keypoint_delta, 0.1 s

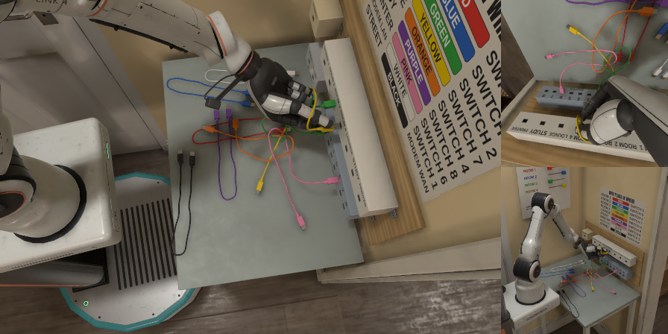R 149 690 334, 89 2 -45, 5 99 15, 0, tips 20 51 177, 23 79 179, 9 64 90, -14 61 79, -32 60 72. Camera 920, -1 95 32, 100 1 0

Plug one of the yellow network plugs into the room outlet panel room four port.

R505499501500498499500507501t503517495i503483494m500500500r500500500l501500501
